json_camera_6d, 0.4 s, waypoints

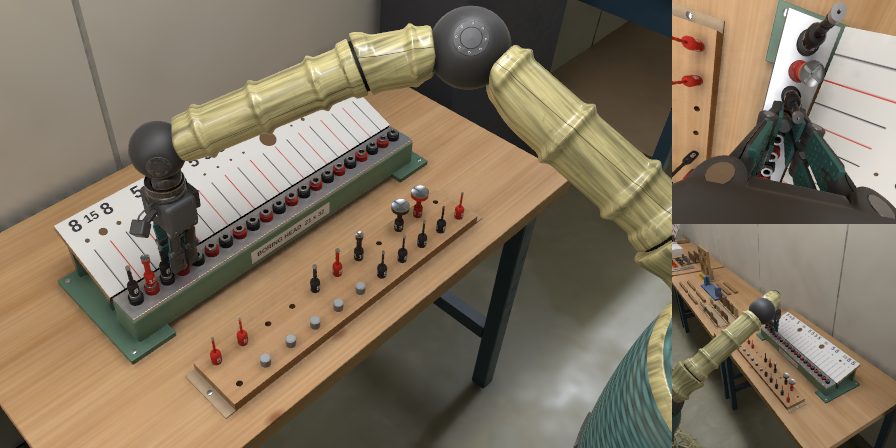R -269 53 1263, -1 71 70, -70 -51 51, 13. Base. Camera 1043, 0 -71 -70
{"arm": {"position": [-0.269, 0.053, 1.263], "rotation": [-0.716, 0.484, -0.503, -0.698, -0.506, 0.507], "gripper": 0.013}, "base": [0.000, 0.000, 0.000]}

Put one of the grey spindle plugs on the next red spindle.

{"arm": {"position": [-0.269, 0.062, 1.272], "rotation": [-0.716, 0.484, -0.503, -0.698, -0.506, 0.507], "gripper": 0.000}, "base": [0.000, 0.000, 0.000]}
